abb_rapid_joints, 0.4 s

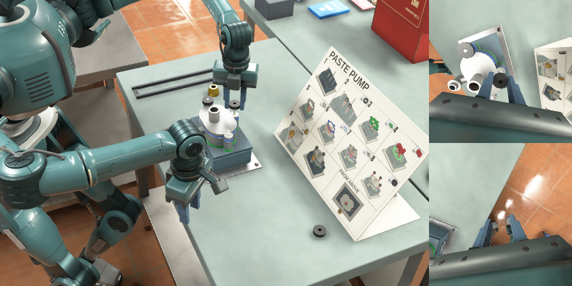R joints 97 28 -98 80 -83 86 -125, 537 -141 143, 0 0 -100, -7 -100 0, 37. L joints 107 44 -110 93 -78 82 150, 498 231 154, 0 0 -100, 97 24 0, 30. Torso joints 364. Base. Camera 879 -829 1044, -28 68 -68, 92 38 0
T_ROB_R: MoveAbsJ [96.8,28.4,-98.3,79.7,-83.5,86.1,-125.4], vmax, fine, tool0;
T_ROB_R: g_MoveTo 37.3;
T_ROB_L: MoveAbsJ [107.0,44.4,-109.7,93.3,-78.3,81.5,149.8], vmax, fine, tool0;
T_ROB_L: g_MoveTo 29.5;
Set_torso [363.5];
Set_base [0.0,0.0,0.0];

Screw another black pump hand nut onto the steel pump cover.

T_ROB_L: MoveAbsJ [106.0,44.4,-110.1,92.9,-78.7,81.1,149.4], vmax, fine, tool0;
T_ROB_L: g_MoveTo 0.4;
